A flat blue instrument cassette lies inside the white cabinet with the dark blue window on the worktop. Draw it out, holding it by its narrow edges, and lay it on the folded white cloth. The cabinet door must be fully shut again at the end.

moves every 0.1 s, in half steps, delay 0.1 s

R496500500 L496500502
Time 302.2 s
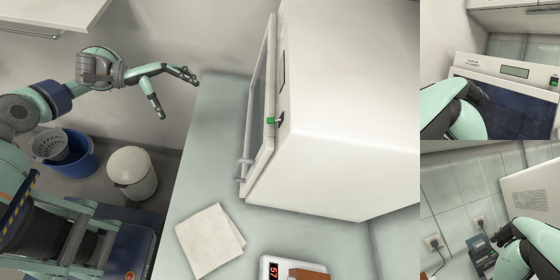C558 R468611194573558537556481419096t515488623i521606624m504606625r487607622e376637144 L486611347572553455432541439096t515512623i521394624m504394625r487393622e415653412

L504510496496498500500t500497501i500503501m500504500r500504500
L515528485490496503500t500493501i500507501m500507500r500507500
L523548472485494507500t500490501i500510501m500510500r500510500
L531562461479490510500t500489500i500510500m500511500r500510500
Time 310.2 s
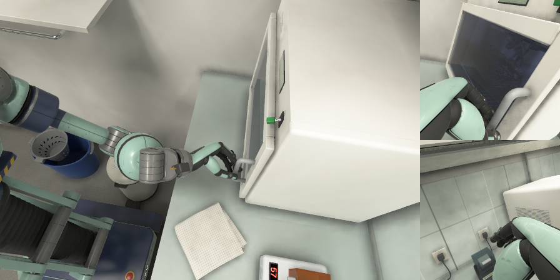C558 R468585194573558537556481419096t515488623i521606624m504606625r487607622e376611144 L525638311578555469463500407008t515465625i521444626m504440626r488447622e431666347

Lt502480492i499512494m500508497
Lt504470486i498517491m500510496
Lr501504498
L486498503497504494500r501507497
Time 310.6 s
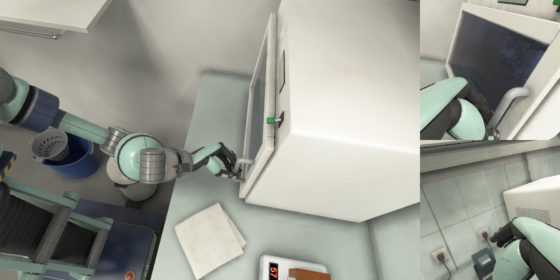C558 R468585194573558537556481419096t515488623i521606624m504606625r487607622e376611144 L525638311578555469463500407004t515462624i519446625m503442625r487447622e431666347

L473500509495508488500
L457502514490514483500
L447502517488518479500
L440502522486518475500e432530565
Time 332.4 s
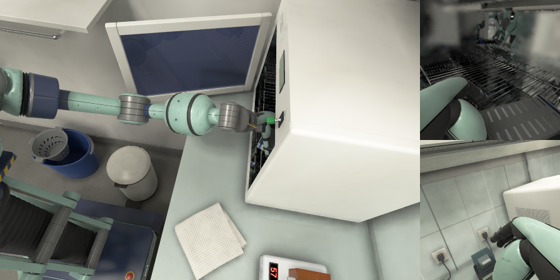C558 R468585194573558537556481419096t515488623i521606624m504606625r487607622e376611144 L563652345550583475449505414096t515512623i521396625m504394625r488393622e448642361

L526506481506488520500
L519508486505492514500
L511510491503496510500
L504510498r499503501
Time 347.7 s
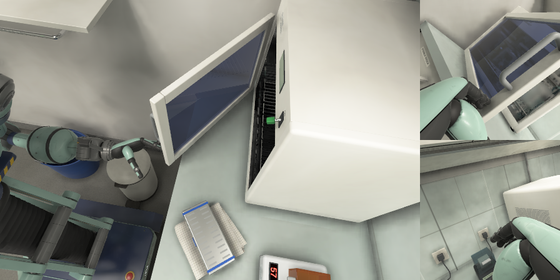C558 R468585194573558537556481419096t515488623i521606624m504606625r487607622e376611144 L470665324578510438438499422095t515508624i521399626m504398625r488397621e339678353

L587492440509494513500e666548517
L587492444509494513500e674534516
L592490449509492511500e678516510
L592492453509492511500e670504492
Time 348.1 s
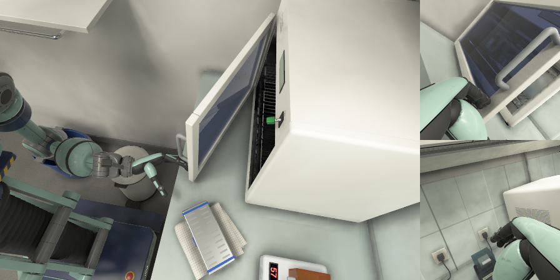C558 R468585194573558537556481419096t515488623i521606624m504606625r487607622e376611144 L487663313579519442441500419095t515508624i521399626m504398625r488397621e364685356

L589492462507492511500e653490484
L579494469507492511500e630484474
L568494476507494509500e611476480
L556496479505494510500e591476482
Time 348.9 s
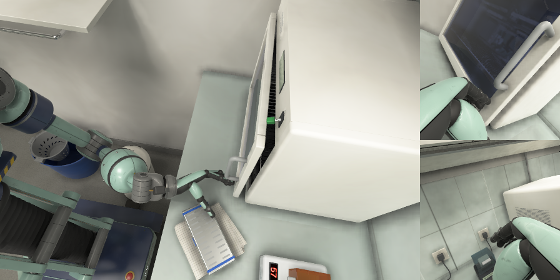C558 R468585194573558537556481419096t515488623i521606624m504606625r487607622e376611144 L519662300581536454451500413095t515508624i521399626m504398625r488397621e410679351

L518498496e535484491
L514500497
L506498499
hold
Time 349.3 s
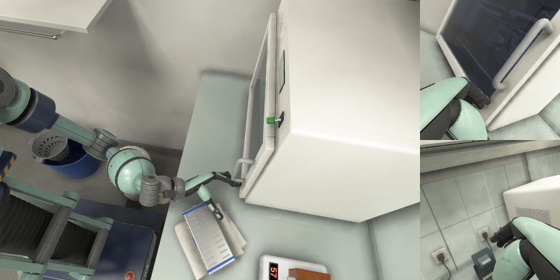C558 R468585194573558537556481419096t515488623i521606624m504606625r487607622e376611144 L523662300581537455451500413095t515508624i521399626m504398625r488397621e413677351

hold
hold
L498498500
hold
hold
L498496500
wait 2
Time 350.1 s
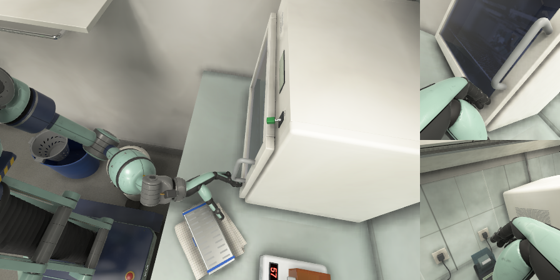C558 R468585194573558537556481419096t515488623i521606624m504606625r487607622e376611144 L523662300581537455451500413095t515508624i521399626m504398625r488397621e413677350

Li500498499
hold
L484496501
L462492505i500497499
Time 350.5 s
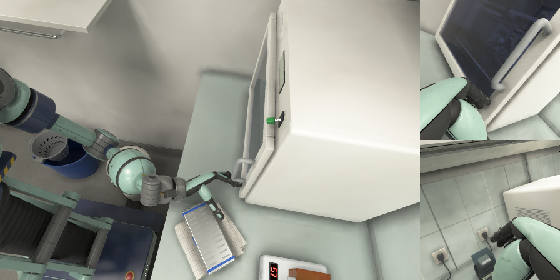C558 R468585194573558537556481419096t515488623i521606624m504606625r487607622e376611144 L523662300581537454451500413094t515508624i521401626m504398625r488397621e413677351

L441482512
L425468515502498502500e479506516
L425458519502498504500e490502517
L438450526505500508500
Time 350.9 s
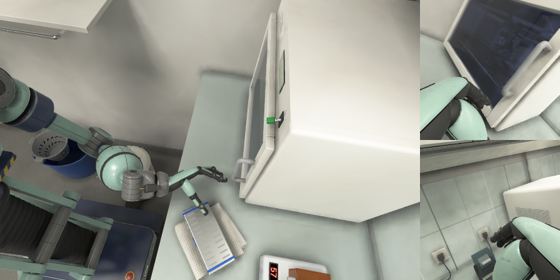C558 R468585194573558537556481419096t515488623i521606624m504606625r487607622e376611144 L510657302581538455452500412094t515508624i521401626m504398625r488397621e407679353

L454450528507500509500
L468456523505500510500
L481468516503502506500
hold
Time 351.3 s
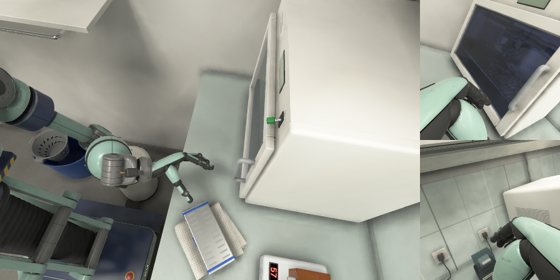C558 R468585194573558537556481419096t515488623i521606624m504606625r487607622e376611144 L501648308578545456452499413094t515508624i521401626m504398625r488397621e408679356

L496496502
hold
hold
hold
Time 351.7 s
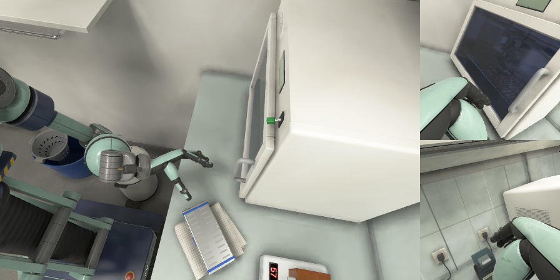C558 R468585194573558537556481419096t515488623i521606624m504606625r487607622e376611144 L501647308578545456451500413094t515508624i521401626m504398625r488397621e408679356

hold
hold
hold
hold
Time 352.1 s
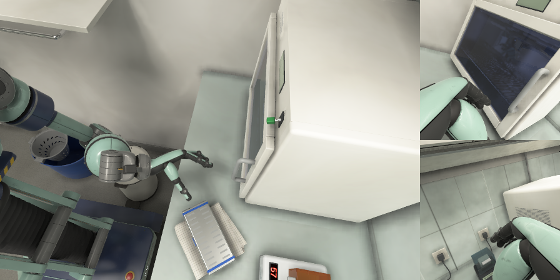C558 R468585194573558537556481419096t515488623i521606624m504606625r487607622e376611144 L501647308578545456451500413094t515508624i521401626m504398625r488397621e408679356

done
